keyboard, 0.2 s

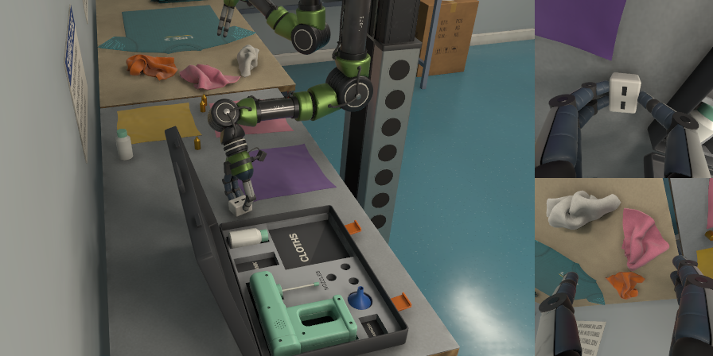R -155 641 2017, -24 94 24, -15 21 -97, 126, tips 0 -75 146, 12 74 147, -12 74 147. L -72 845 1150, 0 100 0, 56 0 -83, 35, tips 0 26 145, 12 -26 146, -12 -26 146. Base. Camera 884, 0 56 83, 100 0 0

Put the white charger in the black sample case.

L> d1 r16 s3 x14
